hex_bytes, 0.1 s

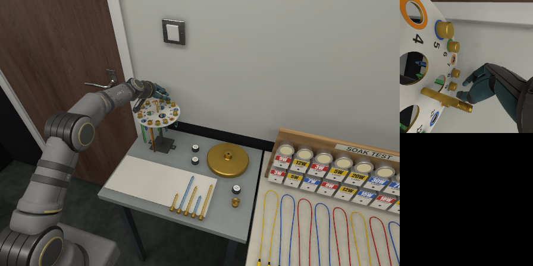R -131 618 869, 72 66 23, -28 -3 96, 6, tips 13 26 104, 13 56 105, 5 34 53. Base. Camera 847, 1 69 72, 100 -1 0

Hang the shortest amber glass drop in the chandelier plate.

7897F87D5724833890E2A80080080080080080080080681A800800800
